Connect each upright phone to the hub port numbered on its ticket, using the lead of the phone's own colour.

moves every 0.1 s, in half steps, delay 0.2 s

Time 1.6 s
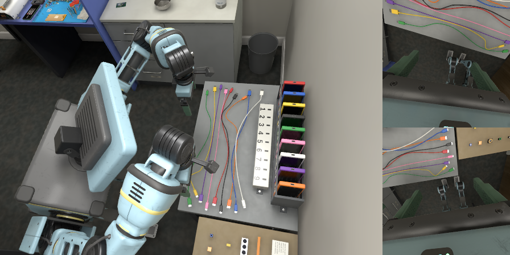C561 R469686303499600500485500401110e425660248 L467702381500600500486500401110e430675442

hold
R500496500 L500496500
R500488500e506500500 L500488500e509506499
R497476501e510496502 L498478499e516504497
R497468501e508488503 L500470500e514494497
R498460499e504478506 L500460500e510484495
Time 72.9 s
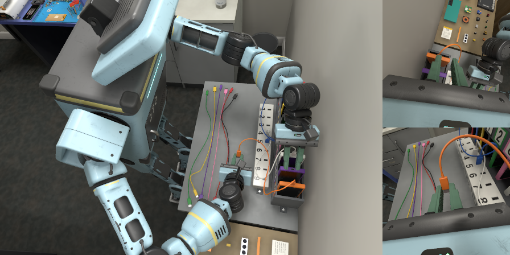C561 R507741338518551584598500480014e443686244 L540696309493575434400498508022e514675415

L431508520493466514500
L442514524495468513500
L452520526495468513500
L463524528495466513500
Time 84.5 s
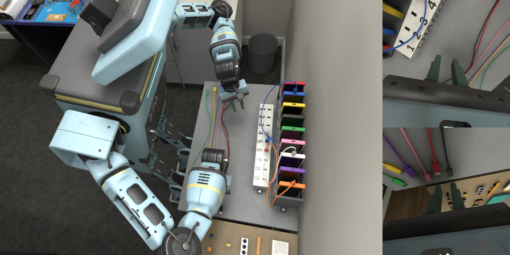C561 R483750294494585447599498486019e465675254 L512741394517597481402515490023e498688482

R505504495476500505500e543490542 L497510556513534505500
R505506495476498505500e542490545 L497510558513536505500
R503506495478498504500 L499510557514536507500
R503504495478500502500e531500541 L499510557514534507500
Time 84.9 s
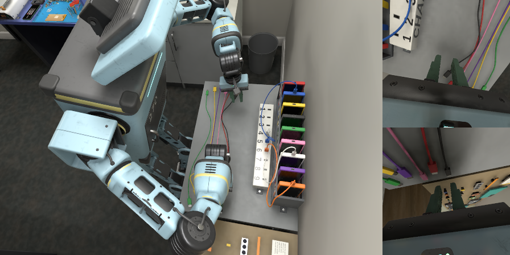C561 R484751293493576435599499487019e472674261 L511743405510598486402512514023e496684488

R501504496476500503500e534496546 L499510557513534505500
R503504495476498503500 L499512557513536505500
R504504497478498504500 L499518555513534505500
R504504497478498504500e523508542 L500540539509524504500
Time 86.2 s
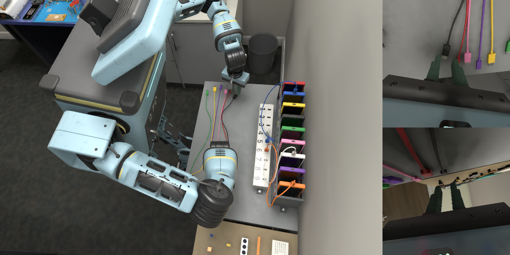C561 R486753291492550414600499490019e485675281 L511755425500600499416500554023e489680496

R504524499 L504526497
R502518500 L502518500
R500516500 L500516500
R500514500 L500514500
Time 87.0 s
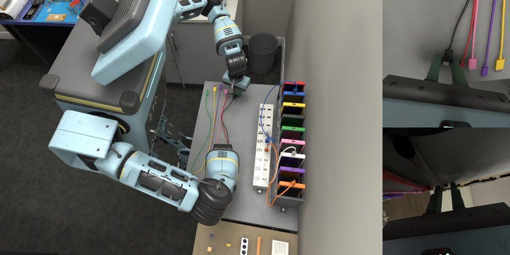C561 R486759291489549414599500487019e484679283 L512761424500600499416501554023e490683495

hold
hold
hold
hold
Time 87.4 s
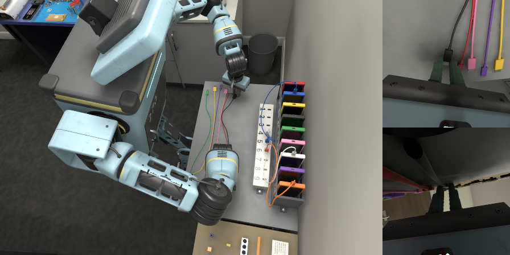C561 R486759291489549414599500487011e484679283 L512761425500600499416500554015e490683495

hold
R503460505509500496500 L501472494496500501500
R505418515520500496500e504424460 L500442488493498504500
R509396525526502497500e510392467 L497426486491496504500
R509404535526502497500e505402476 L493430487489496504500
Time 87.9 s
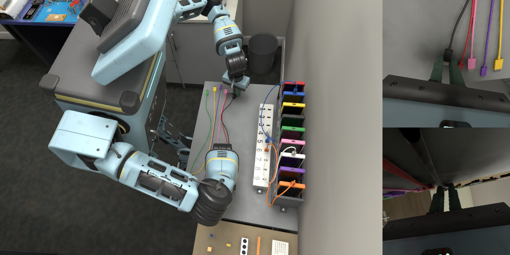C561 R486757291489552415599500488011e484677281 L512759424499600498416500554014e490682495

R522416551530502496500e498426482 L496434480485496507500
R536432566534502495500e501432496 L498438470483494507500
R544448577536502495500e506436511 L498456460481492508500
R549456582536502495500e505454513 L499474455479492508500
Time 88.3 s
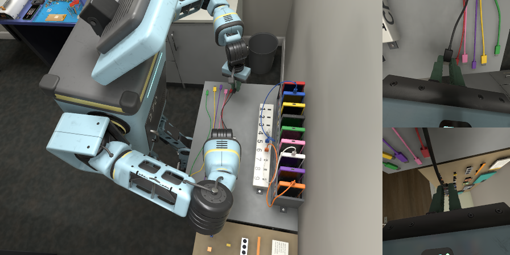C561 R489736299491569428599499487011e485657275 L511744421496599490414502552014e489676498

R552460585538502494500e502474508 L501490453478492511500
R552462585538500494500e504484507 L500500449478494511500
R550462586537500492500e504490509 L500506449477494509500
R550460586537502492500e504492511 L500506449477492509500
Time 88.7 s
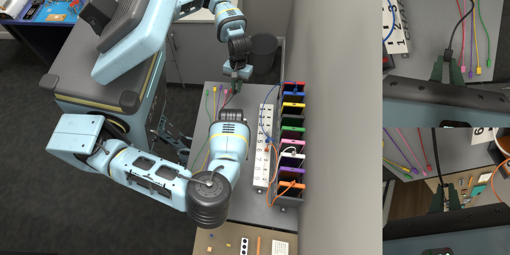C561 R501724319493588452599499484011e486646277 L511737410490596473411504545014e491676496

R552458585537502492500e504498511 L502504449477492509500
R552460585538500494500e507514513 L500506451477492509500
R552458585538500494500e509512516 L502502451477492509500
R552458585537502492500 L500504451477492509500
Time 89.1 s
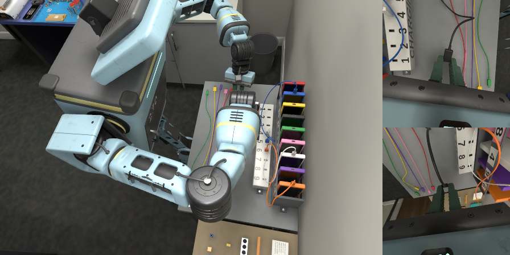C561 R511717336497597475599498483011e487645279 L511738400486590458409504541014e491680494

R555460579537502492500 L500504451477492509500
R559460572537502492500 L502502451477492509500e503518485
R567466558538502494500 L502504451479492508500
R576468544538500494500 L502502451479492508500
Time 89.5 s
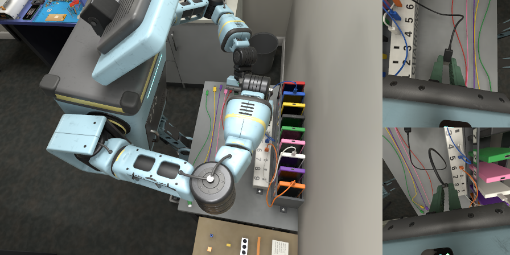C561 R525706356502600506598499482011e489648284 L511739388483579441406505533014e492685491

R586476519537500492500 L502502451477492509500
R596482501535502493500 L502502451477492509500
R598498488533502493500e501530506 L500502451477492509500
R589516488527502494500 L503502453477492509500
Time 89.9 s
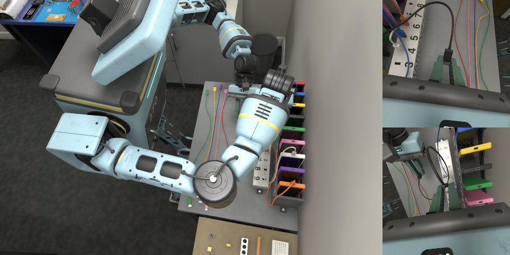C561 R539701363506595529598499481011e490652286 L512740378482569430404503528014e492690487

R562540496518502496500 L503502453477492509500
R534560505 L501502457479494508500
R516558507 L501500473487496505500
R507546507
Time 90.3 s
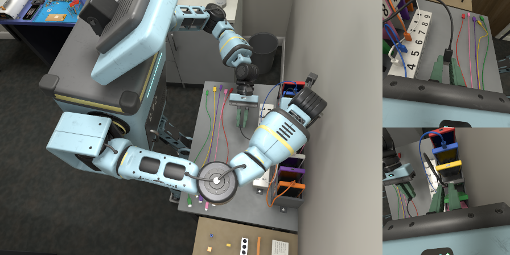C561 R558706362510587548598501480011e491661290 L512740367482553417402500521014e491699481

R503532504 L500500500
R500522502
R498516500
R498514498
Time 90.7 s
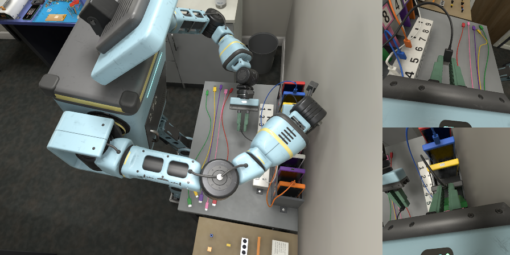C561 R560714363510587548598500479011e491665293 L512740364483550415402500520014e490700480

R498510500
R500508500500500500500
hold
hold
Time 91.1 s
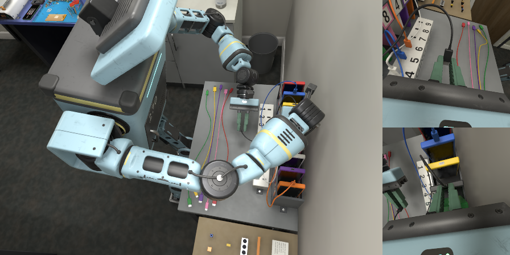C561 R559716363510587548598500479011e491666292 L512740364483550415402500520014e490700480

R500510498
R500516498
R500522498
R500520498
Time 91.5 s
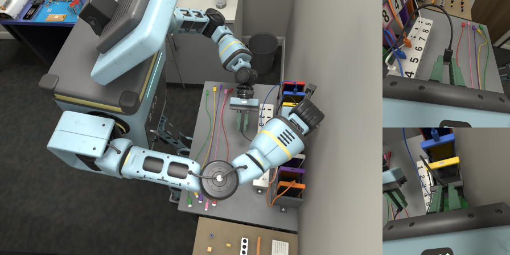C561 R559716363511587549598499480011e491667292 L512740364483550415402500520014e490700480

R500520498
hold
hold
hold
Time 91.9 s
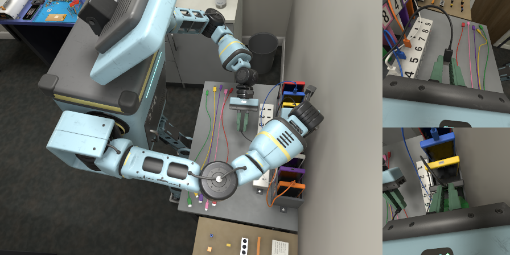C561 R559717363511586549598499479011e490667292 L512740364483550415402500520014e490700480

R500512498
R500504498496500501511
R500502500
hold
R500496500
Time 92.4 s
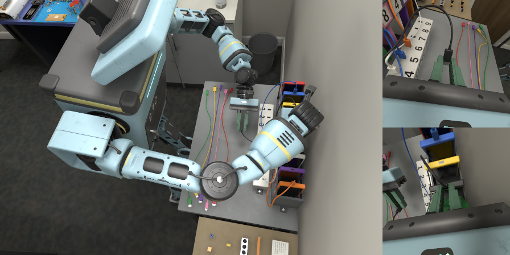C561 R559718362511587549598500480019e490667292 L512740364483550415402500520014e490700480

R498492498e502486498
R498464490
R497434484502500500500
R494420481
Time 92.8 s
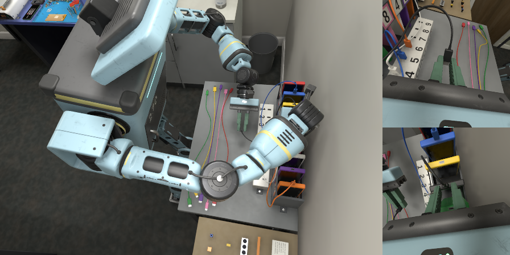C561 R559716362511587548598499480022e491666292 L512740364483550415402500520014e490700480

R486422482502504502500
R464444495507516503500
R438474506511526504500e474490432
R423494514513532505500
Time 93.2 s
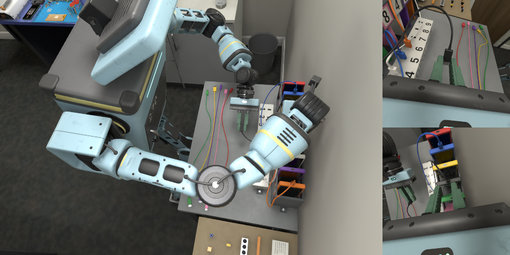C561 R557699359512586549597500476022e490659287 L512740364483550415402500520014e490700480

R420500516513534505500
R424506515514534507500
R433512512512534508500
R444518507512534508500
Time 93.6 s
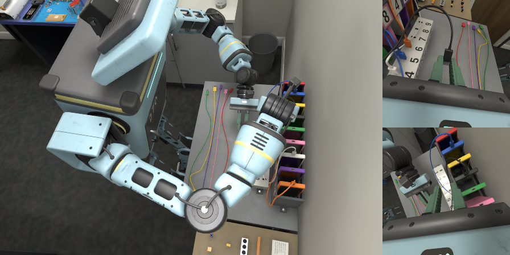C561 R541698362522582553589506454022e484658273 L512740364483550415402500520014e490700480

R452520506514534507500
R459524500514534507500
R465526497511534506500
R469528496511536506500
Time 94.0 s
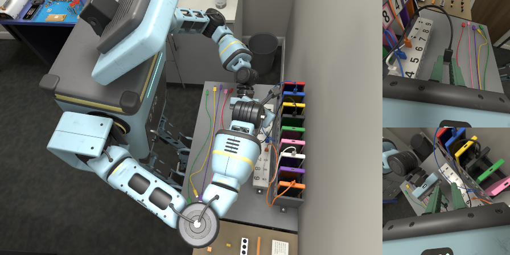C561 R529701363532578554574515434022e479661265 L512740364483550415402500520014e490700480

R469528496513536505500e484528489
R468528494514536507500
R468526494512534508500
R468530494511534506500
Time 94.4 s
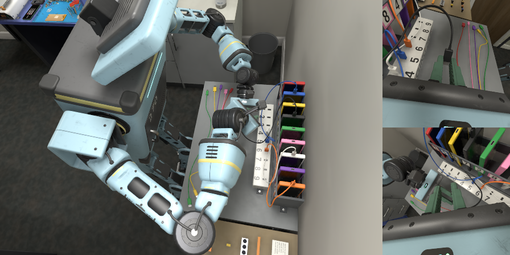C561 R522707363543575551553524419022e475667262 L512740364483550415402500520014e490700480

R470528494511536506500
R470528494513536505500
R468528494513534505500
R468528494511534506500
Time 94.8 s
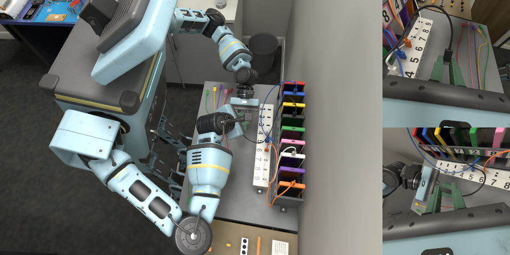C561 R515713361552573545529534411022e471676261 L512740364483550415402500520014e490700480

R468528494511534506500
R466528495511534506500e485548515
R468530494511534506500e485546517
R476540501511532506500e484550522
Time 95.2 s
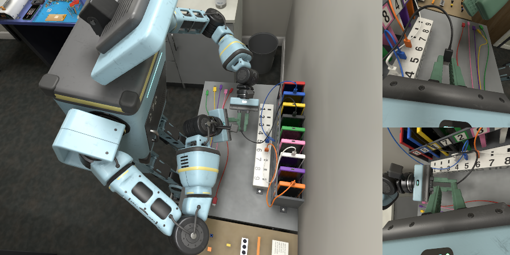C561 R508719360560571537504543410022e467688263 L512740364483550415402500520014e490700480

R487552507509526504500
R505556513505516503500
R520552518
R527538513
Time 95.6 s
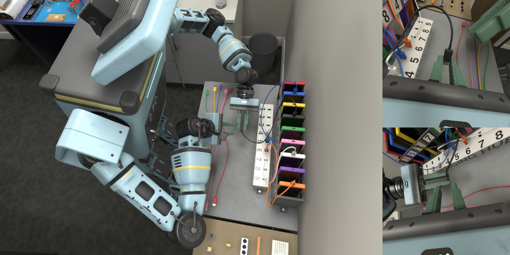C561 R504730361564571528483550415022e463700269 L512740364483550415402500520014e490700480

R529522504e507496505
R531512500
R531508500
R518504500
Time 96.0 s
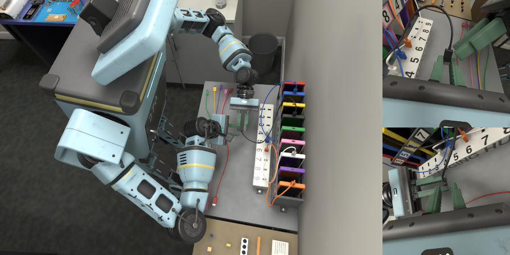C561 R509736363564571528483549415022e463702271 L512740364483550415402500520014e490700480

hold
R500500500
R500500500500500500478
hold
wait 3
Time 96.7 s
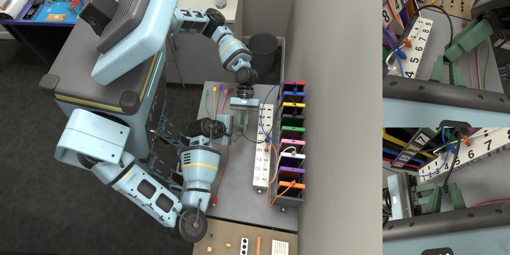C561 R513737363564571528483549415022e464701271 L512740364483550415402500520014e490700480

hold
hold
hold
hold
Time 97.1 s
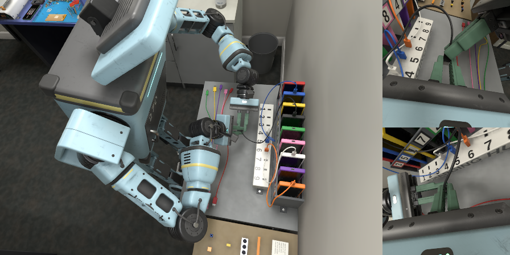C561 R513737363564571528483549415006e464701271 L512740364483550415402500520014e490700480

hold
L500500500500500500512
hold
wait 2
L502490520502500500500
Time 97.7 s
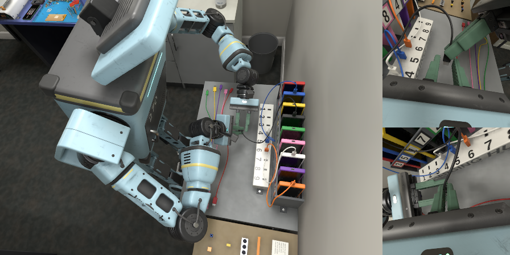C561 R513737363564571528483549415006e464701272 L512740364483550415402500520026e490700480

L510472557
R500500488492500502500 L508468590510500498500e483446567
R501504467478500504500 L496486603522500496500
R502508451467500507500 L490502602531500494500
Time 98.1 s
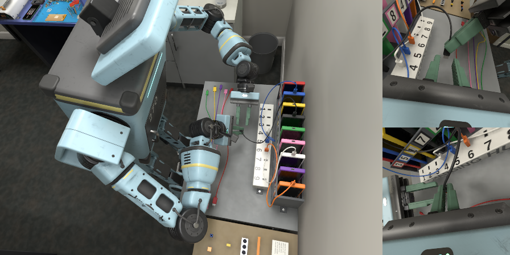C561 R513737362564572527482548414006e465700271 L514736375483553417402500520026e488694489

R501508443463500508500e522470498 L485512597535500493500
R501506445463500508500e522470500 L485512597535500493500
R503506444463500508500e521474502 L483514597536500495500
R508512447465502507500e517480503 L485514597538500494500
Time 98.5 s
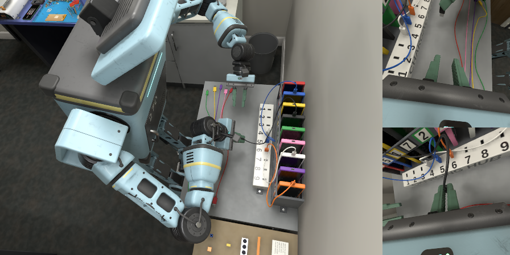C561 R513738350560580507481523405006e468695270 L511737397487572432402501519026e483681501

R519518451469502506500 L485512597537500492500
R531524461478500504500 L485510599537502492500
R542530477 L483512599535502493500
R548528486498500500500 L487508576527500494500
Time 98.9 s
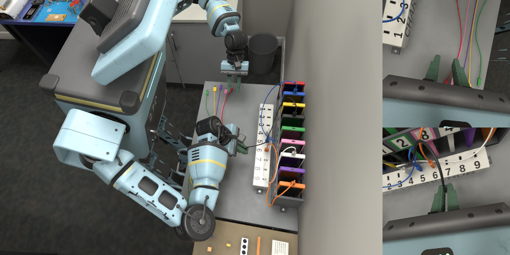C561 R517742340556582489480500402006e471691271 L507740419491589455402500520026e476672509

R551518490 L493504536
R549508492e511490504
R545502491e511486504
R537500492
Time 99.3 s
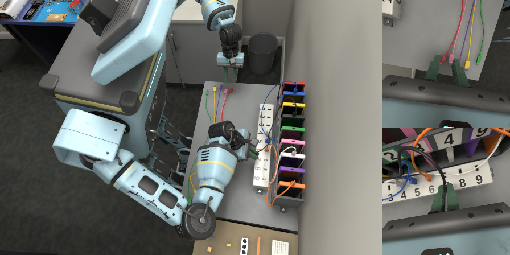C561 R526746337556582488480499402006e472691271 L505741429494594466402500520026e472668512

R527498494
R516502497
R508504498
R502508500
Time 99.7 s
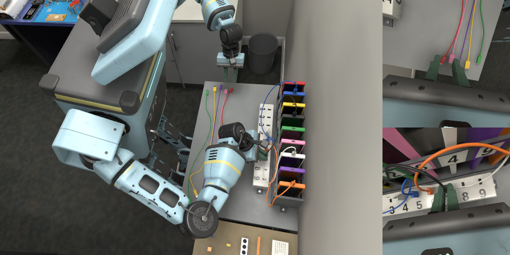C561 R533746336556582488480499402006e473689272 L505741429493594466402500520026e472668512

R498510500
R498508500
hold
hold
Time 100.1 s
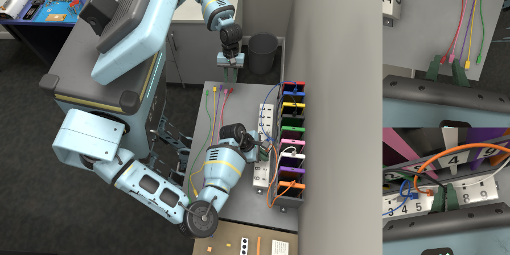C561 R534748336557582488480500402006e473690273 L505741429493594466402500520026e472668512

hold
R498510498
R498516498
R498522498
R498524498
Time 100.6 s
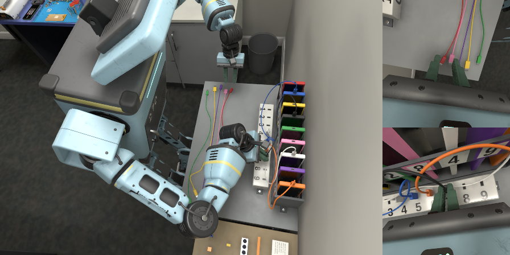C561 R534748336557582488480500402006e473690273 L505741429493594466402500520026e472668512

R498522498 L502500500
hold
hold
R498512498
R498504498501500504511
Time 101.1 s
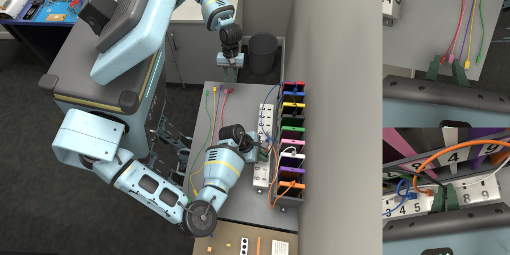C561 R534749336558581488480500402006e473691273 L505741429493594466402500520026e472668511

R498502500 L502498500502500500500
R502496500
hold
R498496500 L500502500500500500493
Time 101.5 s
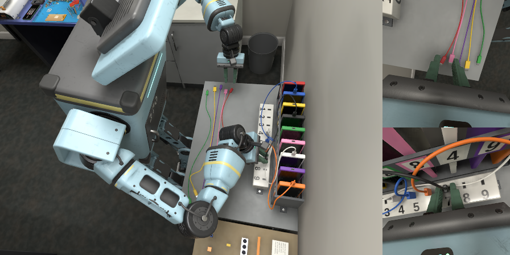C561 R534750336556582488480499402017e473691273 L506741429493594466402500520026e472668511

R488476502e505486493 L500506502509502496500
R475452505500498498500e506478489 L501510506521504494500
R453448510498492500500e501478484 L501512506525504491500
R431454514495484505500 L501512504525504491500
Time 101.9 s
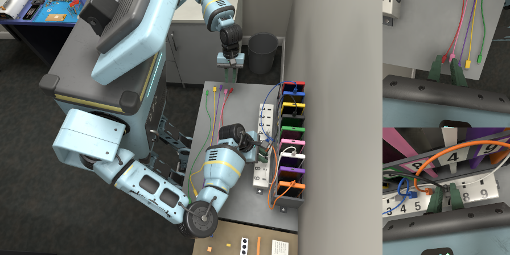C561 R533747336556582488480500402017e473690272 L506741429494595469402501521019e473669511

R419466512494478509500 L501512506525506491500
R418478506492472512506 L501512506525506491500
R431490492491468514500e485478466 L501510506527504491500
R449500480493468514500e482474461 L501510506527504491500
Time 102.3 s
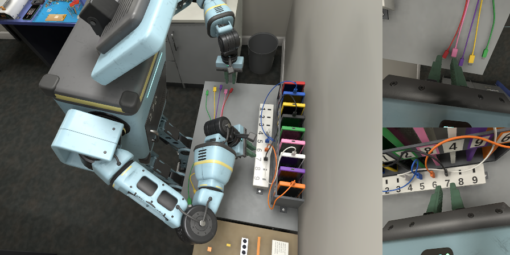C561 R520737339555583492491497400017e472686268 L506744430500599487403503525019e478673507

R463508471493468514500e475474456 L503510504525504491500
R469512466491468514500e470474455 L501510504525506491500
R472512463491468514500 L501508506525506491500
R472514463493468514500 L501510506525504491500
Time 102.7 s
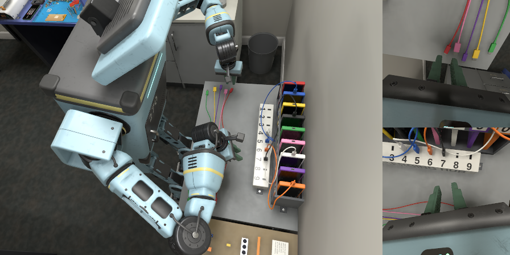C561 R507736334547588500519490402023e467680258 L506746431508599508404505529019e485680500

R472512463493466514500 L503510505525504491500
R472512461493466514500 L503508505525506491500e528518466
R472512461493468514500 L501508506527506491500e527518464
R472512461491468514500 L501508504527504491500
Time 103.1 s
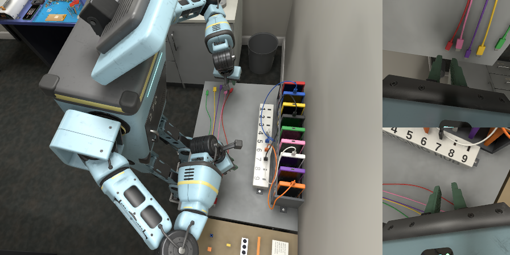C561 R501738327538592505540488409023e461676251 L507748432514596524406506533019e489684495

R472510463490468512500 L501506504525504491500
R472514461491468514500 L501508504525504491500e523512463
R472512461493468514500 L501506504525504491500e529504460
R471510459493468514500 L503506504525506491500e534496456
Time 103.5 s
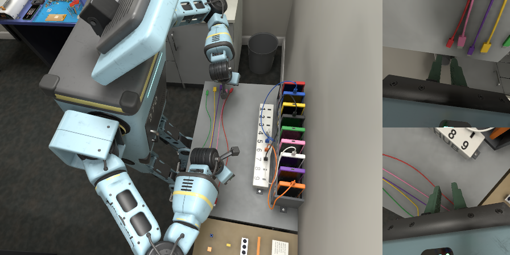C561 R494741318526596507565488425023e452670244 L507750434523588543408505538019e495689485

R472512461491468514500 L501508504525506493500e547482448
R472512461490468512500 L503506504525504491500e555466438
R471512459491466514500 L503504504525504491500e555462428
R471510457491466514500 L502504502525504491500e548466423
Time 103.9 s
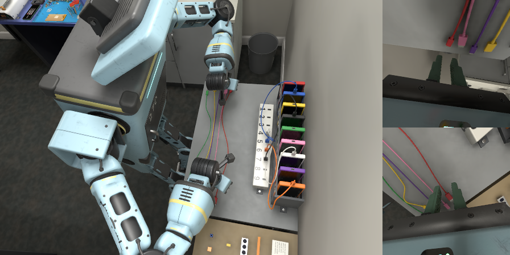C561 R489743310516599506580491441023e448667240 L507751434530578555410504543019e502687477

R473514458493468514500 L500506502525504491500e539474421
R474520460492470512500 L500504502525504491500e531480420
R480542473494478509500 L500504502525504493500e525486420
R489558486495488505500 L500504502523504493500e518490427
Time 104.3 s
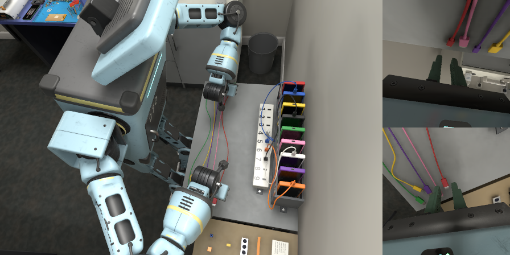C561 R482746301505600503593497463023e443664238 L508752435537564567411503546019e512680461

R497544495 L502502502513504495500
R500514498500498500500
L500500500500500500500
hold
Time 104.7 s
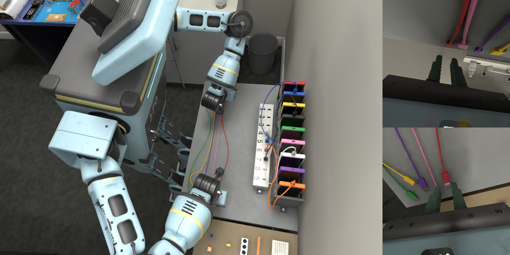C561 R479755297500600500596500474023e443667238 L508753436543551575413500549019e516678447

R502502500 L500502500
R504512499500502500500 L502512502500498500500
R506524499 L507522505
R504524499 L505522503
